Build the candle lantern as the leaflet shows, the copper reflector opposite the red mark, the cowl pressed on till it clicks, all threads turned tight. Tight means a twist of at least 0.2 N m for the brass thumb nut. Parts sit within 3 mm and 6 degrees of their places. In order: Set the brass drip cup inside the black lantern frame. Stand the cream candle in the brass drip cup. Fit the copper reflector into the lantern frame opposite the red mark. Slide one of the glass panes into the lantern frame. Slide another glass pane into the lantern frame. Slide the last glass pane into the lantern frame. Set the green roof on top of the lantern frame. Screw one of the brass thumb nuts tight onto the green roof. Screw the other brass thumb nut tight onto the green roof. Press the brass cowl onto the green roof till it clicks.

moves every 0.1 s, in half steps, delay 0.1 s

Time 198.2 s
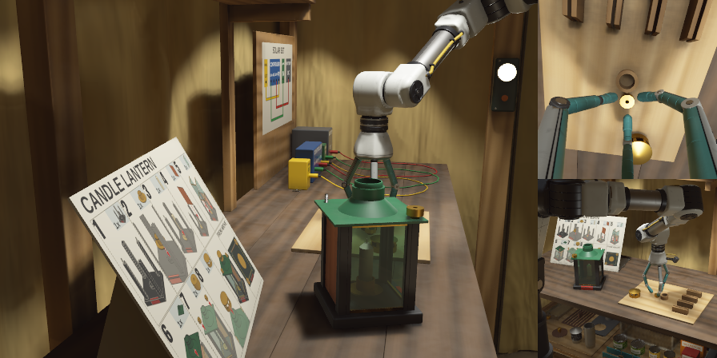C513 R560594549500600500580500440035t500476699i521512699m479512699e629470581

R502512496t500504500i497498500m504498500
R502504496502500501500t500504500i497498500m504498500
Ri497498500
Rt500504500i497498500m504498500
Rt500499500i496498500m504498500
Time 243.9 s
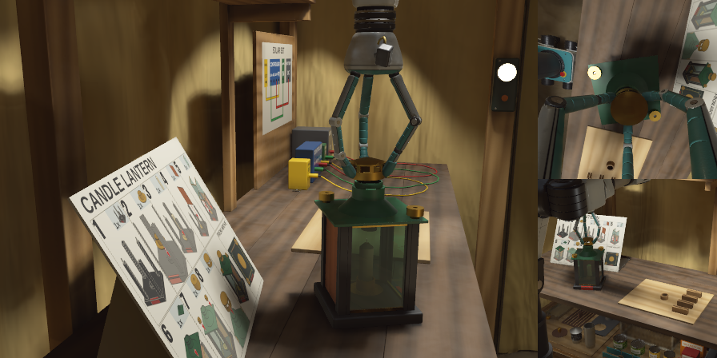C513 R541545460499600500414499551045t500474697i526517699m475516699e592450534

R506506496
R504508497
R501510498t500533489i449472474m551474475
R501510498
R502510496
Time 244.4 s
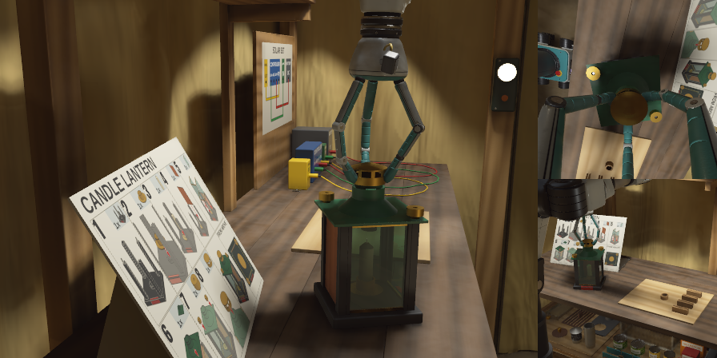C513 R541547460497600501414496551045t500474697i526517699m475516699e592451534

hold
hold
hold
R502506496
R502512496
R502516496
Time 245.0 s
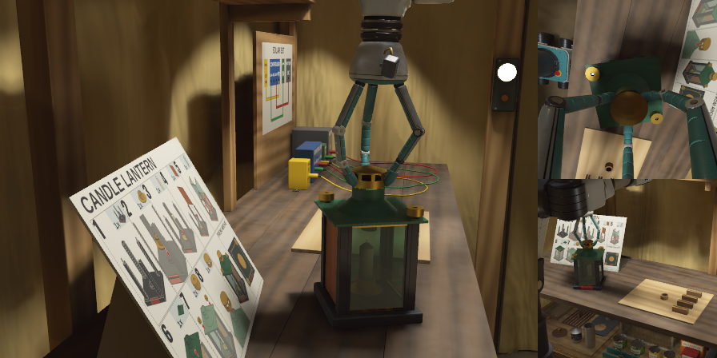C513 R541548460496600501414496551045t500474697i526517699m475516699e592452534

R501520498i449474475m550474475
R501522498
R501522498t500536487i453470477m548471477
R501522498
hold
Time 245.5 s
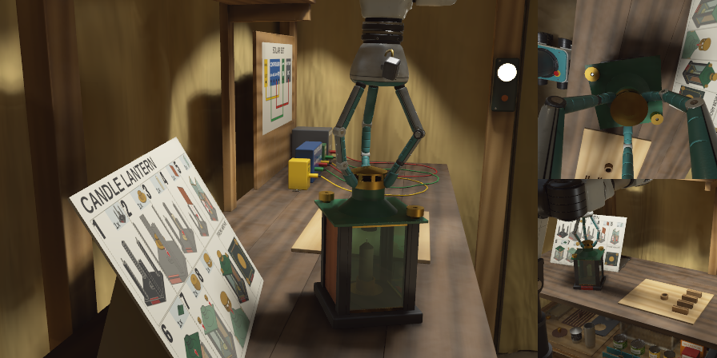C513 R541549460496600501414496551045t500474697i525517699m474516699e592452534

hold
R501510498
R501498498
R501494498
R502490496
R502490496
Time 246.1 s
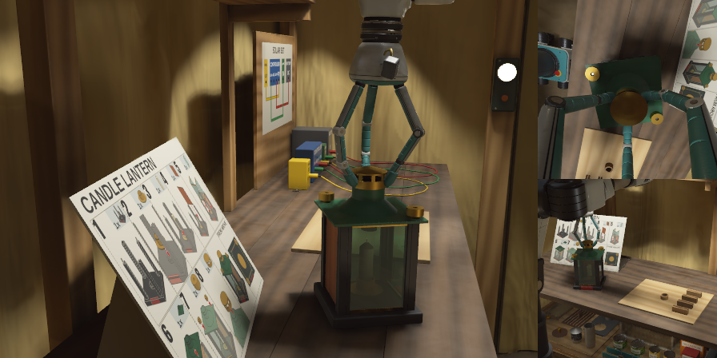C513 R541549460497600501414496551045t500474697i526516699m474515699e592452534

hold
hold
R504496497
hold
hold
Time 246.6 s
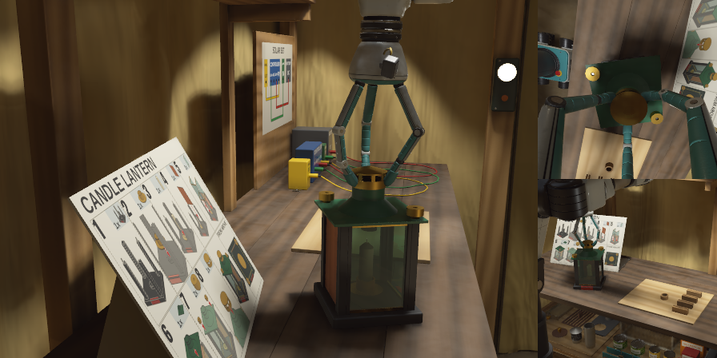C513 R541548460497600501414496551045t500474697i526516699m474515699e592452534

hold
Rt500522493i469482489m531482489
R501490498t500504499i495497499m505497499
R501480498t500499500i501500500m499500500
R502466496t500499500i501500500m499500500
R504442495t500499500i501501500m499501500
R512426494t500499500i501501500m499501500
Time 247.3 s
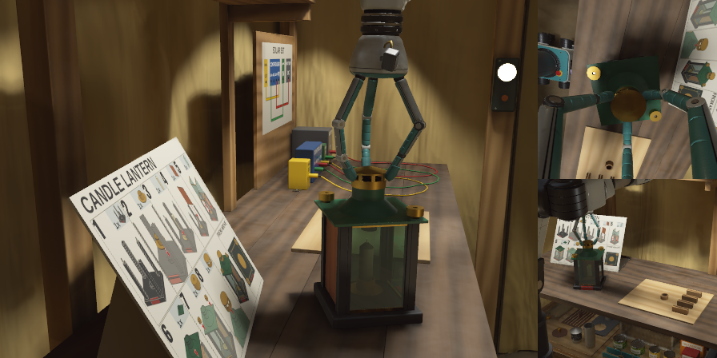C513 R541545460497600501414496551053t500470698i529518700m471517700e592451534

R529414490t500494500i504502499m496502499
R552420485t500492501e512452512
R570428478i504501500m496502500e514452513
R577438477t500497501e513458510
R567454481t500498501e511470510
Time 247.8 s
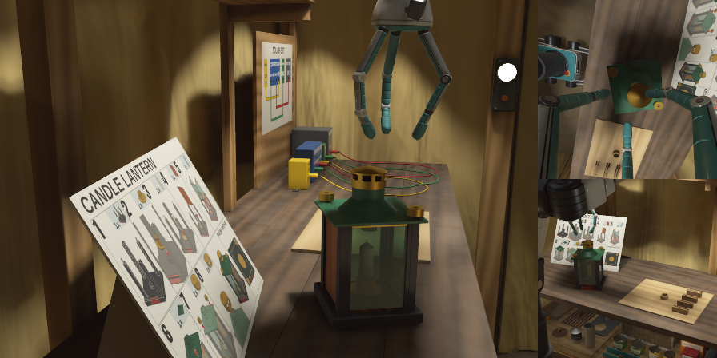C513 R550528458496600501414496551064t500463699i533520699m467520699e594441537

R547470485e507478503
R527484491
R512492494501500498500
hold
hold
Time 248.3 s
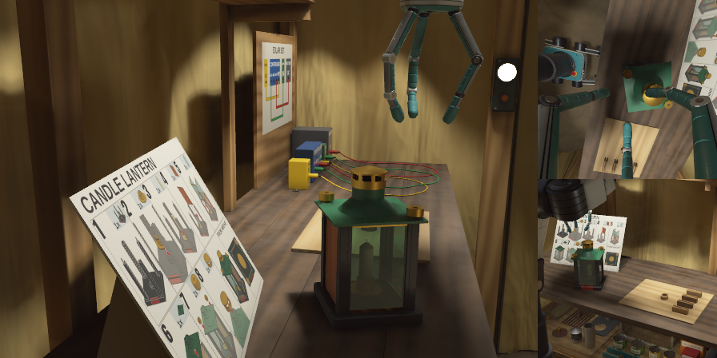C513 R558523456496600502414496551066t500461700i534520699m466520699e596436538

hold
hold
hold
hold
hold
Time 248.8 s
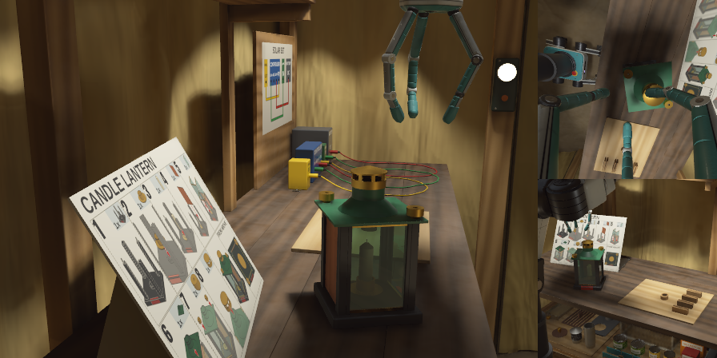C513 R558523456497600502414496551066t500461700i534520699m466520699e596436538

hold
hold
hold
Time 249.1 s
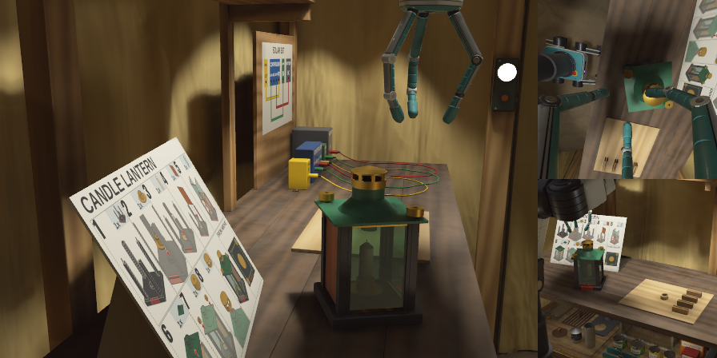C513 R558523456497600502414496551066t500461700i534520699m466520699e596436538

hold
hold
hold
hold
hold
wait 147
done
